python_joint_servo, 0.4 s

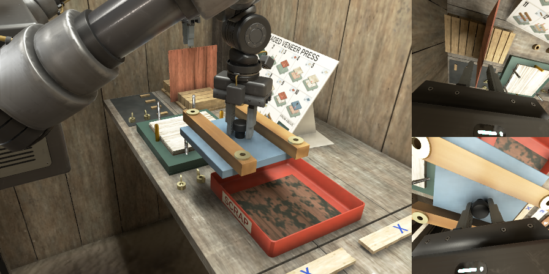R joints 128 28 -122 116 -64 24 141, 478 -218 152, 0 0 -100, 55 -84 0, 33. L joints 121 18 -146 52 -73 50 114, 654 384 203, 0 0 -100, -4 -100 0, 31. Torso joints 677. Base. Camera 94 -754 488, 43 77 -47, 87 -49 0
right.servo_j([2.231, 0.490, -2.138, 2.025, -1.114, 0.415, 2.459])
right.gripper.move(0.033)
left.servo_j([2.116, 0.323, -2.548, 0.904, -1.278, 0.872, 1.987])
left.gripper.move(0.031)
torso.move(0.677)
base.move(0.000, 0.000, 0.000)

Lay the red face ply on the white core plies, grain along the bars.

right.servo_j([2.237, 0.488, -2.135, 2.025, -1.117, 0.422, 2.461])
right.gripper.move(0.000)
left.servo_j([2.095, 0.340, -2.525, 0.919, -1.270, 0.848, 1.999])
